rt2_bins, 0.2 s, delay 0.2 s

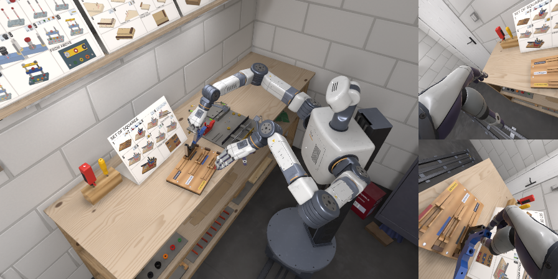R 647 -273 198, 16 -16 -97, 63 77 -2, 3, tips 16 33 123, 16 57 124, 7 45 63, -10 43 56, -22 41 51. L 540 89 338, 17 0 -99, -99 0 -17, 96, tips 15 12 123, 21 -106 124, 4 -106 125, -13 -107 122, -28 -104 102. Base. Camera 743 868 1253, -10 -71 -70, -99 15 -1

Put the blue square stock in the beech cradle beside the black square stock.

0 128 140 109 135 138 130 255 128 128 128 128 128 128 128 128 128 128 128 128 128 128 128 128 128 128 128 128 128 0 128 128 128 128 128 128 128 128 128 128 128 128 128 128 128 128 128 128
